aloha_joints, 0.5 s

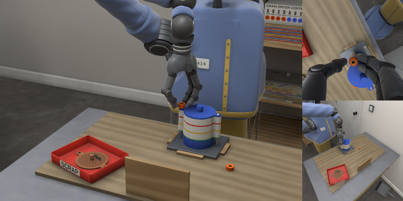R joints 140 31 -112 129 -68 35 55, 545 -87 173, 1 0 -100, -66 75 0, 30, tips 0 -27 176, 15 26 178, -15 26 178. Torso joints 449. Base. Camera 2094 103 874, -90 -17 -41, -18 98 -1
[2.435, 0.544, -1.950, 2.247, -1.181, 0.614, 0.964, 0.20, 0.000, -0.027, 0.176, 0.015, 0.026, 0.178, -0.015, 0.026, 0.178, 0.449, 0.000, 0.000, 0.000]

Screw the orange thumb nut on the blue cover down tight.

[2.470, 0.523, -1.997, 2.243, -1.137, 0.626, -0.002, 0.20, 0.000, -0.027, 0.176, 0.015, 0.027, 0.178, -0.015, 0.026, 0.178, 0.448, 0.000, 0.000, 0.000]
